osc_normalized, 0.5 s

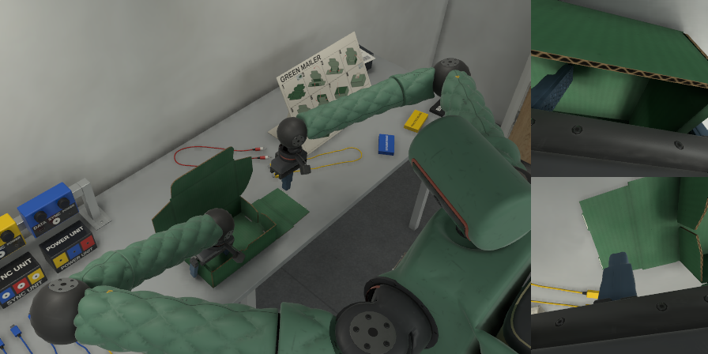R 660 -187 102, 1 7 -100, 3 100 7, 0. L 660 134 18, 23 3 -97, 4 100 3, 109. Base. Camera -109 674 1296, 50 -50 -71, -71 -70 0

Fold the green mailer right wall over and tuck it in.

[0.015, -0.325, -0.419, -0.079, 0.021, 0.000, 0.99, 0.000, -0.003, 0.000, 0.000, 0.000, 0.000, -1.00, 0.000, 0.000, 0.000]
